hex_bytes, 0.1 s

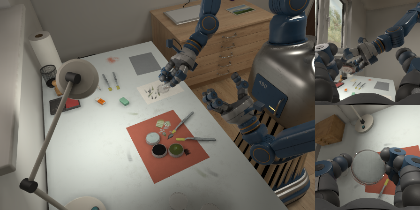R 17 475 618, -60 53 -60, -37 48 79, 47, tips 0 -35 116, 15 28 116, -16 40 118. L 174 449 534, -51 -59 62, 80 -7 60, 89, tips 0 57 116, 16 -55 118, -15 -56 117. Camera 1557, -4 69 72, 100 5 0

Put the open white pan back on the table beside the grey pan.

7C78C28D875882878DB9E80080080080080080080080080085487A79F80080080037F800800800800800800800800800
